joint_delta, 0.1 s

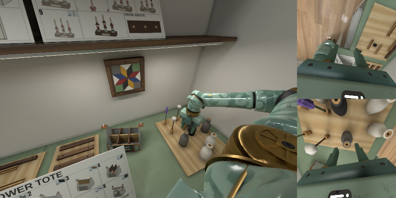R joints 91 104 -109 117 -124 82 -104, 267 -511 966, 1 0 -100, -100 -9 -1, 50. L joints 78 72 -73 89 -131 112 -127, 450 477 1060, 0 0 -100, 96 -29 0, 50. Torso joints 404. Base. Head -42 34. Camera 110 -59 1460, 62 -55 -56, -67 -74 0

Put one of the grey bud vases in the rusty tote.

R496501492498501484505500 B500500500 E501500
